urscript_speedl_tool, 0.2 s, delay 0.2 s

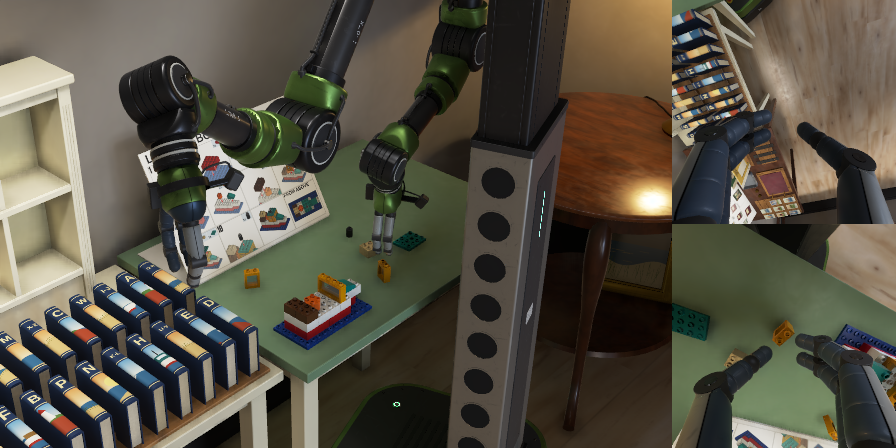R 112 1136 1819, -1 100 -2, -23 -2 -97, 25, tips 0 -22 145, 12 21 147, -12 21 147. L -192 740 1122, 0 100 0, 42 0 -91, 28, tips 0 23 145, 12 -22 147, -12 -21 146. Base. Camera 1967, 0 51 86, 100 -1 0

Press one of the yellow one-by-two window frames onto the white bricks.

speedl(in_tool([-0.006, 0.000, 0.002, 0.00, -0.01, 0.99]), a=5) # right
rq_move(202) # right
set_thumb([0.000, 0.000, 0.000]) # right
set_index([0.000, 0.000, 0.000]) # right
set_middle([0.000, 0.000, 0.000]) # right
speedl(in_tool([0.000, 0.000, 0.000, 0.00, 0.00, 0.00]), a=5) # left
rq_move(199) # left
set_thumb([0.000, 0.000, 0.000]) # left
set_index([0.000, 0.000, 0.000]) # left
set_middle([0.000, 0.000, 0.000]) # left
set_base([0.000, 0.000, 0.00])
